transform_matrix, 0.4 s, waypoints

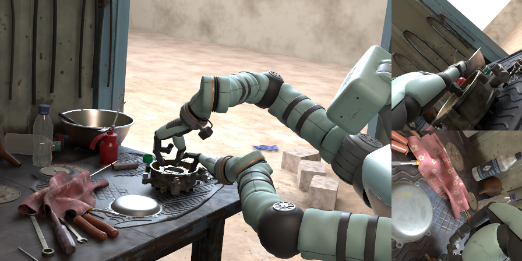R 602 -313 106, -11 -25 -96, 93 -37 -1, 8, tips 13 24 104, 13 54 105, 5 37 62. L 527 -358 45, 32 -50 -81, -43 68 -59, 5, tips 58 -74 73, 25 -74 105, 4 -110 101. Camera 803 1079 545, -18 -95 -25, -98 16 9
right matrix: 0.349 0.931 -0.109 0.602 0.895 -0.365 -0.254 -0.313 -0.277 -0.009 -0.961 0.106; gripper: 0.008; thumb: 0.013 0.024 0.104; index: 0.013 0.054 0.105; middle: 0.005 0.037 0.062
left matrix: -0.847 -0.426 0.318 0.527 -0.531 0.684 -0.499 -0.358 -0.005 -0.592 -0.806 0.045; gripper: 0.005; thumb: 0.058 -0.074 0.073; index: 0.025 -0.074 0.105; middle: 0.004 -0.110 0.101

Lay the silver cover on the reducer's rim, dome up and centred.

right matrix: 0.302 0.953 -0.015 0.619 0.953 -0.302 -0.030 -0.311 -0.033 -0.006 -0.999 0.114; thumb: 0.013 0.025 0.103; middle: 0.005 0.037 0.061
left matrix: -0.848 -0.426 0.316 0.489 -0.530 0.688 -0.495 -0.281 -0.006 -0.587 -0.809 0.066; gripper: 0.019; index: 0.026 -0.102 0.097; middle: 0.004 -0.109 0.102
